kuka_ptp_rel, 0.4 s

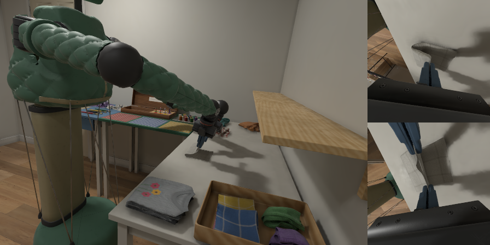R joints 82 20 -105 90 -84 68 -16, 734 83 853, -19 14 -97, 97 -10 -21, 2. L joints 41 39 -47 94 -94 91 124, 738 179 855, -26 -48 -84, 96 -17 -21, 2. Torso joints 754. Base. Camera 931 -849 1213, -29 92 -25, 94 32 8

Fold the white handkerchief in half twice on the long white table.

R: PTP_REL {A1 -3.56, A2 -2.23, A3 2.17, A4 -9.45, A5 7.42, A6 4.17, A7 -8.54}
R: GRIP(0.3)
L: PTP_REL {A1 1.39, A2 -3.15, A3 -0.86, A4 -8.32, A5 2.61, A6 2.58, A7 2.50}
L: GRIP(0.0)
